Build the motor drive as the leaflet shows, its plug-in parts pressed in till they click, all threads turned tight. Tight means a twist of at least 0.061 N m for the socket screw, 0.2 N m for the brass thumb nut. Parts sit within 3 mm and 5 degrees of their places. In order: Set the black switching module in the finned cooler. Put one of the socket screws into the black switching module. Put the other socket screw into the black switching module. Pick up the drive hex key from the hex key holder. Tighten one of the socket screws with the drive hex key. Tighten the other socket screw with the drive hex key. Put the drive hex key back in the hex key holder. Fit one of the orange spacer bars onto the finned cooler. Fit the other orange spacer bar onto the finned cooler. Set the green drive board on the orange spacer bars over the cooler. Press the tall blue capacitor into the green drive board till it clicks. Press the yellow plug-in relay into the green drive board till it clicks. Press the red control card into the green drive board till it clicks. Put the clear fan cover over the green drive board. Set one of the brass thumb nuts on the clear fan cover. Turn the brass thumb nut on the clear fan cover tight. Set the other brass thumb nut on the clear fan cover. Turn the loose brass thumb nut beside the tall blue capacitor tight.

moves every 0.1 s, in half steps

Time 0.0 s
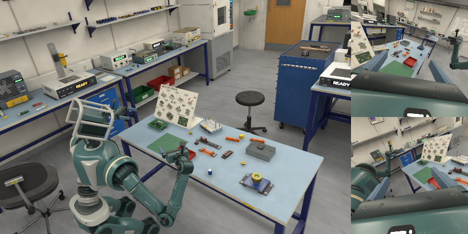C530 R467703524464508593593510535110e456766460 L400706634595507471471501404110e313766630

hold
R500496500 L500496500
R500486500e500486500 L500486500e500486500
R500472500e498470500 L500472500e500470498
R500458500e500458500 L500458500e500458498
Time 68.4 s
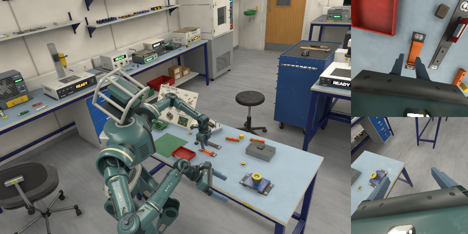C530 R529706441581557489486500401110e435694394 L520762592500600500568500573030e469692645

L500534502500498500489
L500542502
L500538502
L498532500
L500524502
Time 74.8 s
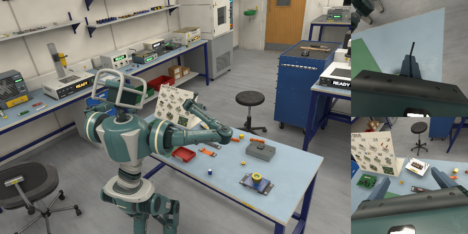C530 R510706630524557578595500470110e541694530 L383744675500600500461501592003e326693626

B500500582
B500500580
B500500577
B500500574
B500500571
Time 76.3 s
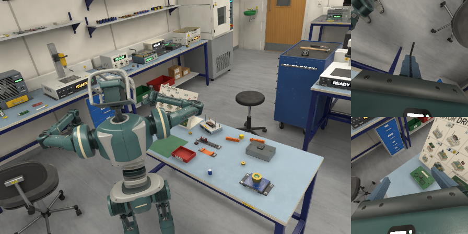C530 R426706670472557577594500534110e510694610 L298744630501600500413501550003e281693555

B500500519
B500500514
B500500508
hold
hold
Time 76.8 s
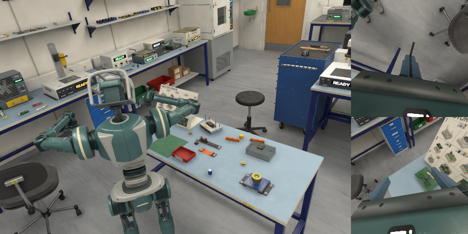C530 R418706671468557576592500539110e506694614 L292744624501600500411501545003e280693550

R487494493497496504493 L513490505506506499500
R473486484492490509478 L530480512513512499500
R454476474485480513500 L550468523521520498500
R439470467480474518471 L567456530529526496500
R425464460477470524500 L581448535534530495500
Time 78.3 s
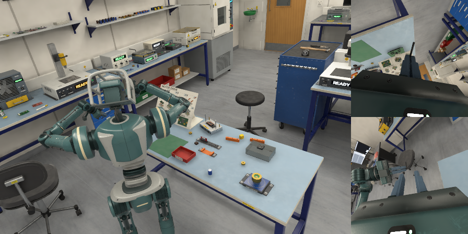C530 R380685649417553518550554568026e489695625 L349707646534570562459451577003e284693558

L574450526529528496500
L561460521525522497500
R500500500 L548468516521518498500
L534476511515512499500
L521486506509508498500
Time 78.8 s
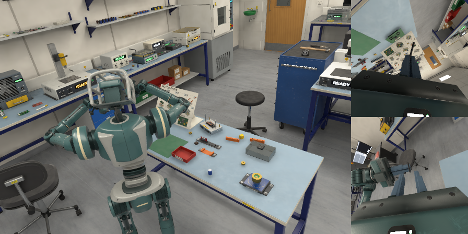C530 R380685648417553518549555568026e488695625 L364697651548556568473436572003e289694565

L511492504
hold
L500500500
hold
hold
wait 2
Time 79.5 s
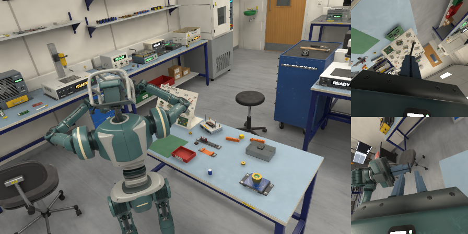C530 R380685648417553518549555568026e488695625 L365696652550554568474435572003e289694565

R488512500500500500494
R473524501500500500491
R467530501
R471526502
R477520503500502498500
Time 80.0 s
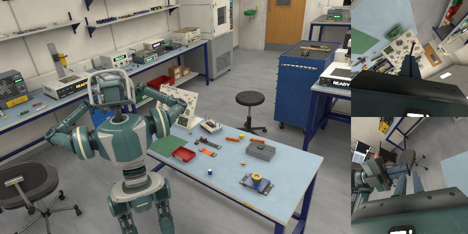C530 R374691649417553518549555568017e484697626 L365696652549555568474435572003e289694565

R479516504
R481512504500500500500
R485510505
R491506502
hold
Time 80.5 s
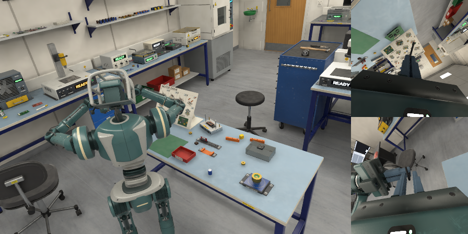C530 R370693649417553518550554567017e481698627 L365696652549555568474435572003e289694565

hold
R500500500500500500483
hold
hold
hold
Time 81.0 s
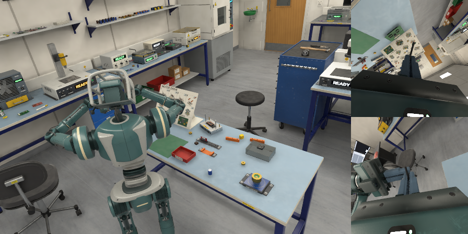C530 R370693649417553518550555567003e481699627 L365696652550554568474435572003e289694565

hold
hold
L500500500500500500515
hold
hold
hold
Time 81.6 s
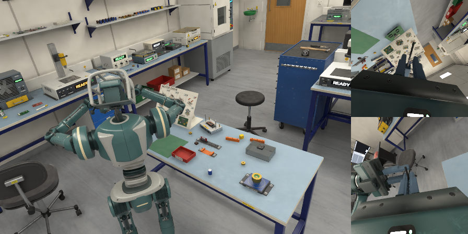C530 R370693649417553518550554567003e481699627 L365696652550554568474435572018e289695565

L493494493500500502506
L484482478
L474472466502500500509
L470468459
L473470464500500500503
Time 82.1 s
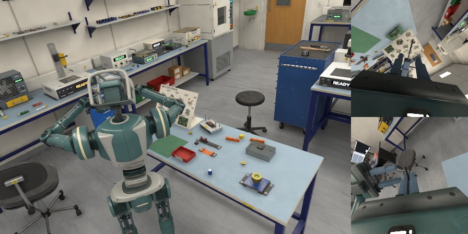C530 R370693649417553518550554568003e481699627 L360690645549554568474435571036e285692560

L481476472
L489486483
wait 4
L500500500
hold
hold
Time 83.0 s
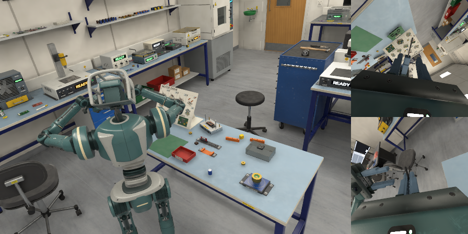C530 R370693649417553518550554567003e481699627 L358688642549555568474435571036e283691557

R522506504499508496500
R547512512498516491500
R578520518497526487500
R598528522493532482500
R609532525494536480500
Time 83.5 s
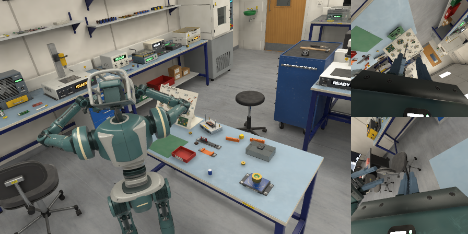C530 R384697653426561530565551556003e491697623 L358688642549555568474435571036e283691557

R613530525494536480500
R613530525491536482500
R612530523490536481500
R612532523490536481500
R612532521489536483500
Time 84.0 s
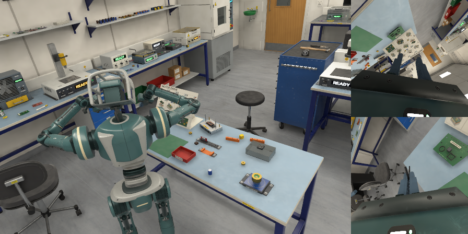C530 R413705659450574545587542528003e507693614 L358688642549554568474435571036e283691557

R614532522487536485500
R612530519487534485500
R612530519485534485500
R612530519484534487500
R612530519484534489500
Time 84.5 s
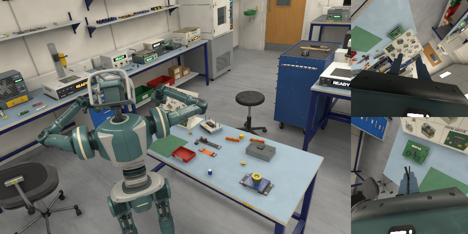C530 R443713665475585547595531494003e519690603 L358688642549555568474435571036e283691557

R613530517484534489500
R611530515482534490500
R609528514481532492500
R609528516481532494500
R609530516482532496500
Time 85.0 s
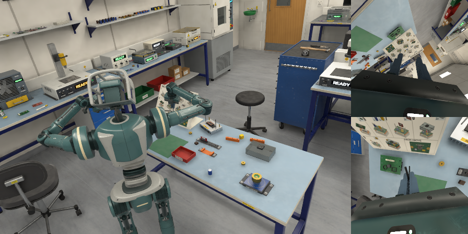C530 R472721669494593537590520462003e525687595 L358688642549555568474435571036e283691557

R609530514482532496500
R609528514482532498500
R607528514482532500500
R605528514482530500500
R605528514481530502500e496498507
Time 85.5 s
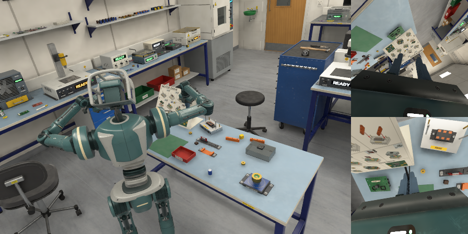C530 R500729673503598521576511436003e526686593 L358688642549555568474435571036e283691557

R605528514483530505500
R605526516485530505500
R603528515485530505500
R593526515485528505500
R579526512487524505500
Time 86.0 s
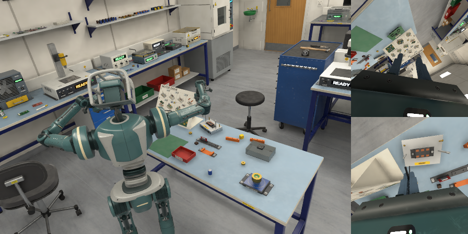C530 R525735676502600506557504418003e522688599 L358688642549555568474435571036e283691557

R551530509491514502500
R528536504496508501500
R512536502
R504530501
R500516502
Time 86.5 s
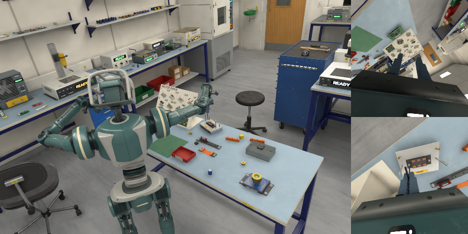C530 R535744678500600500549500413003e517691605 L358688642549555568474435571036e283691557

hold
hold
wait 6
R498500500
hold
hold
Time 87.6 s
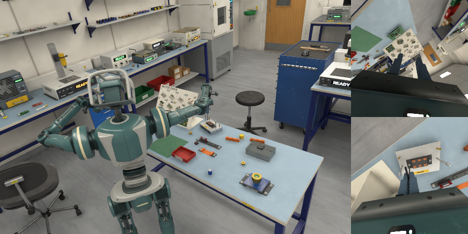C530 R534745678500600500549500413003e517691605 L358688642549555568474435571036e283691557

hold
R500506500
R498512500500498500500
R498516500
R498514498
R500514498
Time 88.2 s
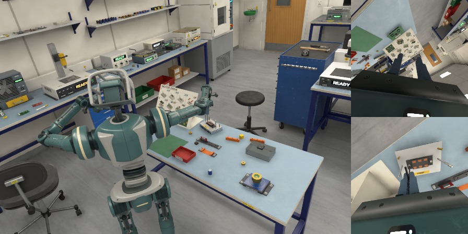C530 R534747678500600500550500413003e517692604 L358688642549555568474435571036e283691557

R500510500
R500506500
hold
hold
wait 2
R500502502
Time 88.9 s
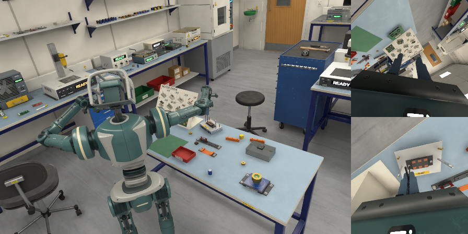C530 R534748678500600500550500413003e517692604 L358688641549554568474435571036e283691557

R500498502
R500496502
R499496504
hold
hold
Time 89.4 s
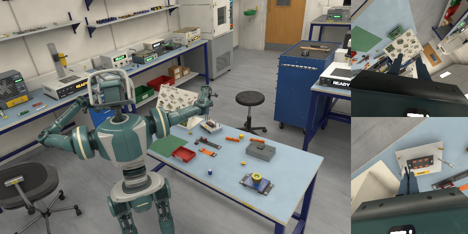C530 R534748678500600500550500413003e516692605 L358688642549555568474435571036e283691557

R500504500
R500506500
R500506500
R500506500
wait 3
R500502500
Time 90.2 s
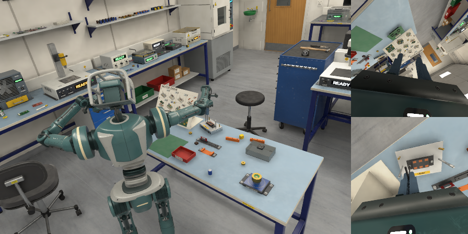C530 R534748678500600500550500413003e516693605 L358688641549554568474435571036e283691557

R500498500
R500496500
hold
R500500500
R500504500500502500500
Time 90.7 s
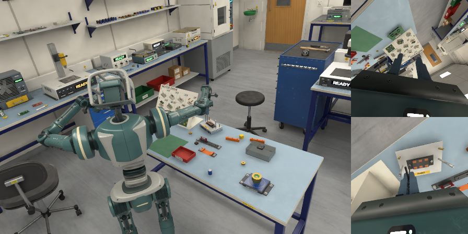C530 R534748678500600500550500413003e517692605 L358688642549555568474435571036e283691557

R500504500500516500500
R502504500500532500500
R500502502500540500500
R500502502498540498500
R500502502500540498500
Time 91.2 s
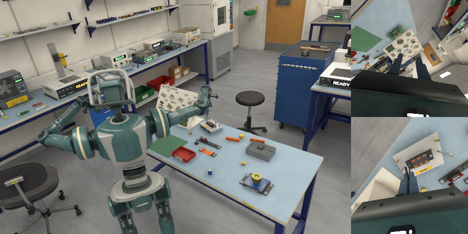C530 R534748678500600500526500403003e516693605 L358688642549554568474435571036e283691557

R500502500500542500500
R500502498500542500500
R500502498500542500500
R500502498500540500500
R500502498500540500500
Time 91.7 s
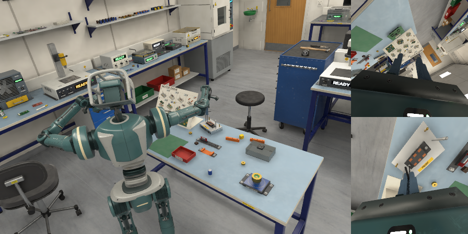C530 R534748678500600500485500401003e516693605 L358688642549555568474435571036e283691557

R502502498500540500500e502496498
R502502498500542500500
R502502500498542500500
R500502502498540500500
R500502502500540500500
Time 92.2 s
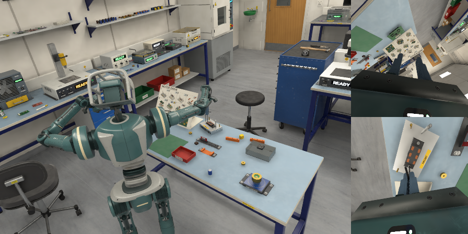C530 R534748678500600500450500413003e516693605 L358688642549555568474435571036e283691557

R500502502502538500500
R500504502500524500500
R500506502
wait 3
R500502502
R500498500
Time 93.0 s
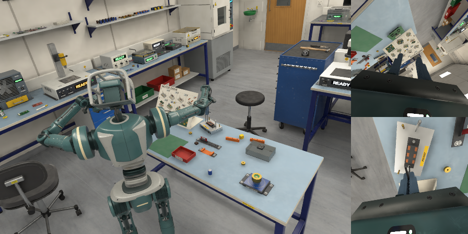C530 R534748678501600500438500421003e516693606 L358688642549554568474435571036e283691557

R498496500
hold
R498500500
R500502500500504500500
R500504502500516500500
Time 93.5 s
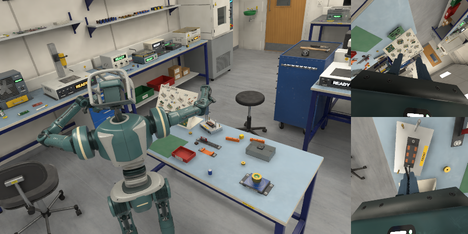C530 R534748678500600500438500422003e516693605 L358688642549555568474435571036e283691557

R500504502500530500500
R500502502500540500500
R500502500502542500500
R500502500502542500500
R498502500500540500500
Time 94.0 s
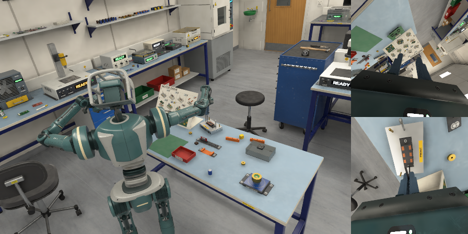C530 R534748678500600501416500446003e516693605 L358688642549554568474435571036e283691557

R498502500500540500500
R498502500500540500500
R500502498500540502500e502494500
R500502498500540502500
R502502498500542500500
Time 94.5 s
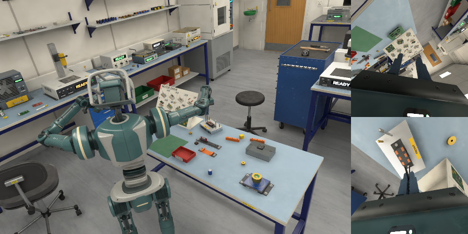C530 R533748678500600500402500480003e517693605 L358688642549555568474435571036e283691557

R502502500500542500500
R502502500498540500500
R502502502498540500500
R500502502500540500500
R500502500500538500500
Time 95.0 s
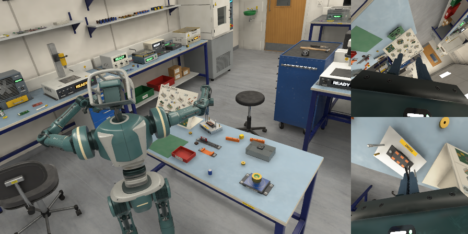C530 R534748678500600500401500514003e516693605 L358688642549555568474435571036e283691557

R500504500500524500500
R500506500500510500500
hold
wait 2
R500502500
R500498500
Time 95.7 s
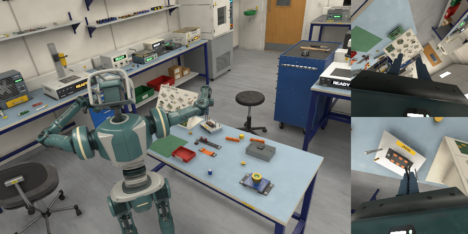C530 R534748678500600500404500528003e516693605 L358688642549554568474435571036e283691557

R502496500
R504496503
R504500503
R502504502500502500500
R500504500500516500500
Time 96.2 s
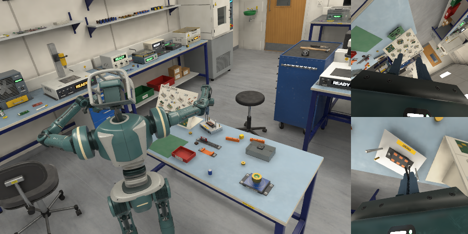C530 R534748679500600500404500528003e515693606 L358688642549555568474435571036e283691557

R500504500500530500500
R500502500500538500500
R500502502500542500500
R500502502500542500500
R498502500500542500500
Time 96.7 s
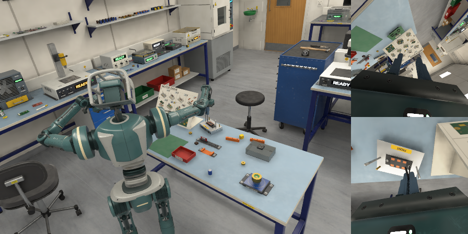C530 R534748679500600500417500555003e515694606 L358688642549555568474435571036e283691557

R498502500500540500500
R500502498500540500500
R500502498500540500500
R500502498500540500500
R502502498500540500500
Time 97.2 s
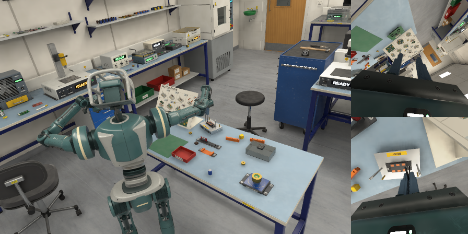C530 R534748678500600500445500583003e516694605 L358688642549555568474435571036e283691557

R502502500500542500500
R502502500500542500500
R502502502500540500500
R500502502500540500500e502492500
R500502502500538498500
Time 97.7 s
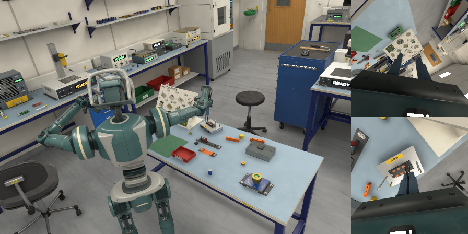C530 R534748678500600500479500598003e515694606 L358688642549555568474435571036e283691557

R500504502500524498500
hold
R500504500
R500502500502500500500
hold
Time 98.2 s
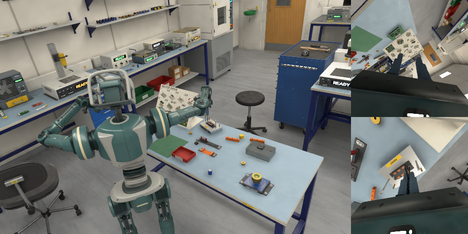C530 R534749678501600500490500599003e516694605 L358688642549555568474435571036e283691557

hold
R500500500500516500500
R500500500500536500500
R500500500500556500500
R500500500500570500500
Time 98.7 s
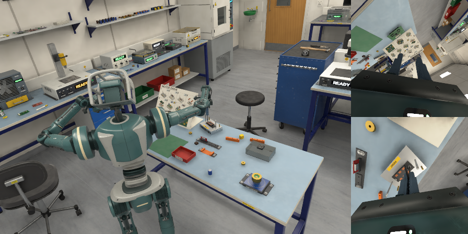C530 R534749678500600500513500599003e516694605 L358688642549555568474435571036e283691557

R500502500500586500500
R500502500500598500500
R498502500500604500500
R498502500500602500500
R498500500500594500500
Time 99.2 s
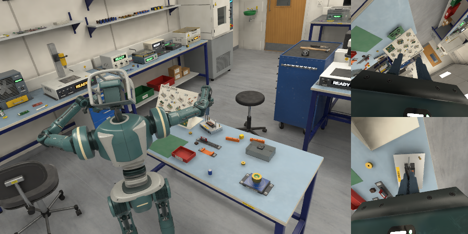C530 R534749678500600500583500556003e516695605 L358688642549555568474435571036e283691557

R498500500500582500500
R500502500500564500500
R500502500500548500500
R500502500500526500500
hold
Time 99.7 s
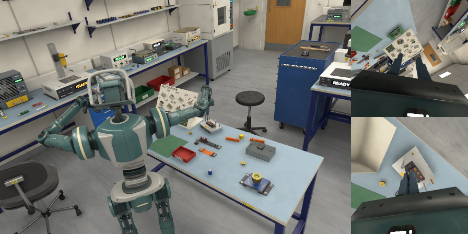C530 R534749678500600500600500508003e515696605 L358688642549555568474435571036e283691557

hold
R500500500500492500500
R500496500500486500500
R500494502500488500500
R500492502500492500500
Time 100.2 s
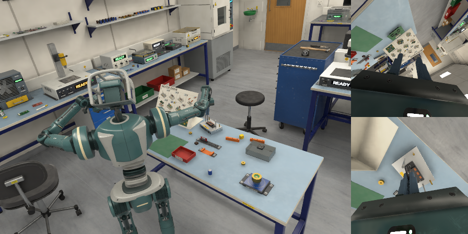C530 R534748678500600500599500513003e516695605 L358688642549555568474435571036e283691557

R500494500500480500500
R502498500500464500500
R502500500500442500500
R500500500500426500500e504490501
R500500500500408502500
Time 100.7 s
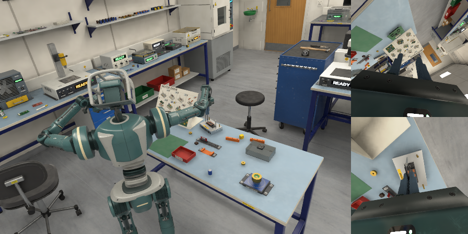C530 R534748678501600500586499551003e516695605 L358688642549555568474435571036e283691557

R500498500500398502500
R500500500500392500500
R500500500500390500500
R500500500500390500500
R500500500500390502500
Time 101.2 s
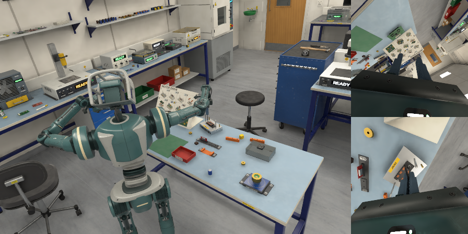C530 R534748678500600500509500600003e516694605 L358688642549555568474435571036e283691557

R500500500500390500500
R500500500500390500500
R500500500500390500500
R500500500500390500500
R500500500500390500500
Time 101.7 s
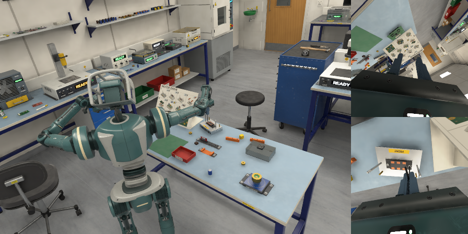C530 R534748678500600500422500562003e516694605 L358688642549555568474435571036e283691557

R500500500500390500500e502492500
R500500500500390500500
R500498500500390500500
R500500500500390500500
R500500500500390500500
